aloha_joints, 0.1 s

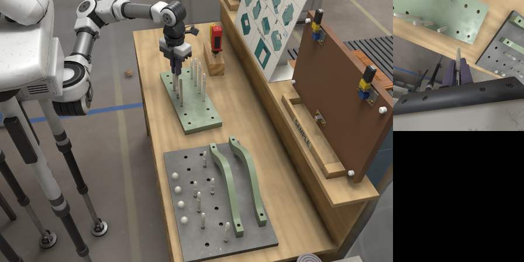R joints -79 106 67 118 64 102 97, 606 106 272, 0 -1 -100, 62 -78 1, 11. Torso joints 631. Camera 448 -966 1079, 15 68 -72, 98 -21 0
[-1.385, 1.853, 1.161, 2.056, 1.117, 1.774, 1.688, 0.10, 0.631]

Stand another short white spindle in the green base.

[-1.459, 1.869, 1.143, 1.957, 1.117, 1.827, 1.843, 0.00, 0.632]
